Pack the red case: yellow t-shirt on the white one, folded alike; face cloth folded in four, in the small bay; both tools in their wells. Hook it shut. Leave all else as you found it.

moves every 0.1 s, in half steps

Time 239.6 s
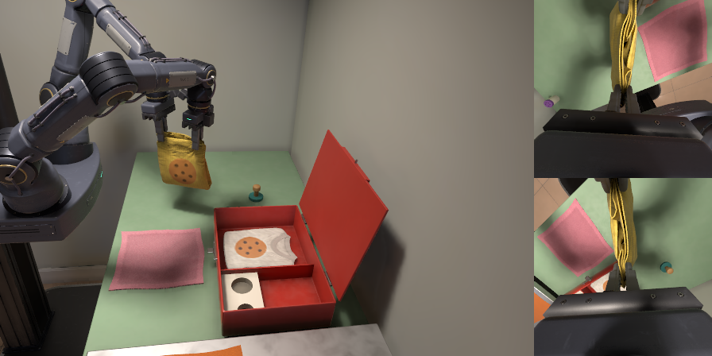C531 R454636514493600503533500595009e420565445 L426636524507600497467499406008e364539562

R501492472499536502500 L513494503500534500500
R498492472499534502500 L515492505501534498500
R496492473500534500500 L515492505501536498500
R496494473500536500500 L517494501500536500500
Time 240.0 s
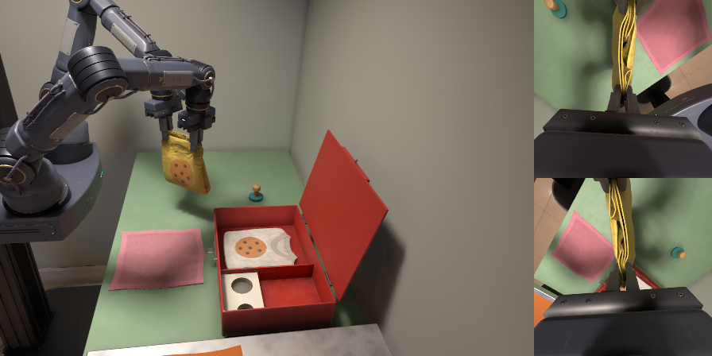C531 R454635507494600504559500581009e417561441 L430635525506600496441500419008e366540563

R495496472500536500500 L519498503500534500500
R495498475500534500500 L520498501500534500500
R494498476500534500500 L520498501500536500500
R494498476498536499500 L520500501500536500500
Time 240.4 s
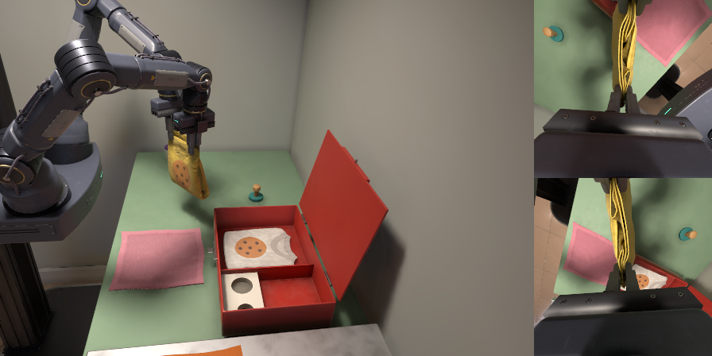C531 R453635502495600506577500563009e413558437 L434635525504600494422500437008e370542564

R491498477498536499500 L521500500501534498500
R490498478500536500500e486490483 L521498497501534498500
R491498479500536500500 L522498495500536500500
R491498479500534500500 L524500497500536500500
